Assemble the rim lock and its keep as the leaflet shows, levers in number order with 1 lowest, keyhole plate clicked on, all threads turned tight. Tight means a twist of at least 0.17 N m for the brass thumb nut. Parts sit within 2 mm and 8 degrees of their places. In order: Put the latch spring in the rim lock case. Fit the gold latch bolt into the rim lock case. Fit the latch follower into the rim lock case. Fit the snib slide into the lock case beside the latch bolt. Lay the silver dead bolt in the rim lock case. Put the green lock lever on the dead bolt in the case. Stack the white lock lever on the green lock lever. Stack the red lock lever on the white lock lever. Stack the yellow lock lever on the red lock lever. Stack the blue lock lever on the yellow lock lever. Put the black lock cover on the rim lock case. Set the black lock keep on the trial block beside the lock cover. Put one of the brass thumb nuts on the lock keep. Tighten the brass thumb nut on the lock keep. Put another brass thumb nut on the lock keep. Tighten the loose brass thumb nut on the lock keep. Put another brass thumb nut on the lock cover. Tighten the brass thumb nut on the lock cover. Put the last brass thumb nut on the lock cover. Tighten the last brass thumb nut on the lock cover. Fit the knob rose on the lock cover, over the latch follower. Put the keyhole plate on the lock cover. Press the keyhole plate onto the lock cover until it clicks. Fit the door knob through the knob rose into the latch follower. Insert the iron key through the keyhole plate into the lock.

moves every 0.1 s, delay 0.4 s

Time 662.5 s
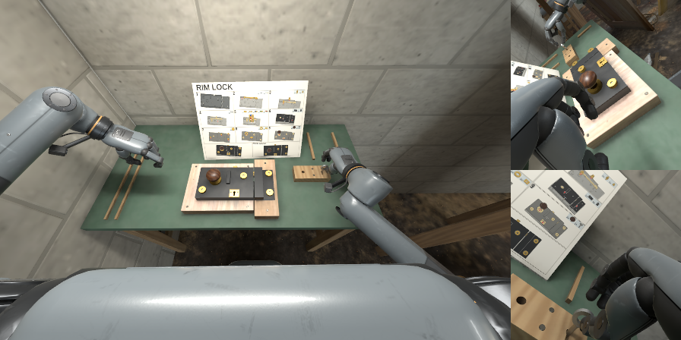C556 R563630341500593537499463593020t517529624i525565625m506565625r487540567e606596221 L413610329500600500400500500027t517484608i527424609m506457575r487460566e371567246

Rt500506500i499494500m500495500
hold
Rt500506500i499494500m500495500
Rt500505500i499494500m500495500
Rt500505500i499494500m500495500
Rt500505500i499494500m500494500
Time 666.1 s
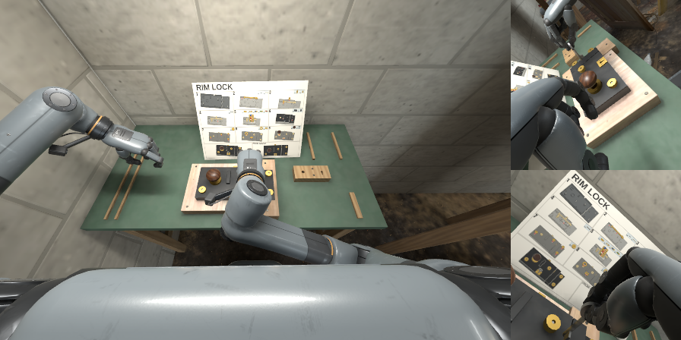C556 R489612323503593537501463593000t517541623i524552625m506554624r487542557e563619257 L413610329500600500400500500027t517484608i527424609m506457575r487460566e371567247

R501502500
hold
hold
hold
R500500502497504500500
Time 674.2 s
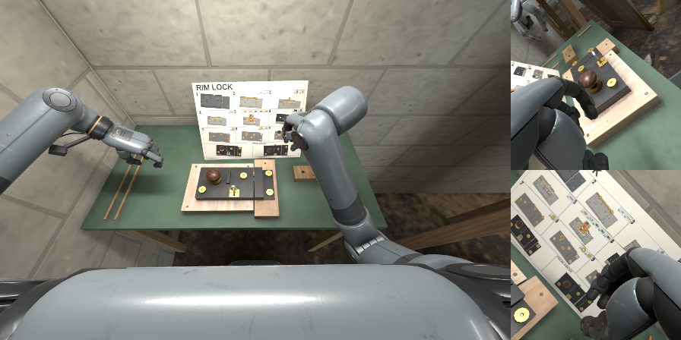C556 R525600340500600500473500596019t517529623i525565625m506564624r487540566e568615266 L413610329500600500400500500027t517484608i527424609m506457575r487460566e371567246

done
